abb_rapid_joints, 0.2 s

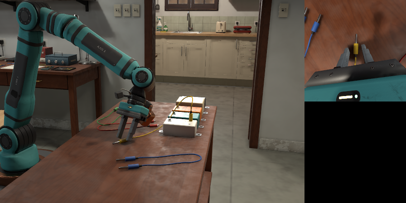R joints -12 13 106 -31 71 -64, 723 33 23, -1 -50 -87, -100 2 0, 37. Camera 1442 -791 452, -56 78 -26, 81 59 0
MoveAbsJ [-12.3,13.0,106.3,-31.0,71.2,-63.5], vmax, fine, tool0;
g_MoveTo 37.2;

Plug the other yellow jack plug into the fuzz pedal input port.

MoveAbsJ [-12.3,13.2,106.6,-31.0,70.7,-63.2], vmax, fine, tool0;
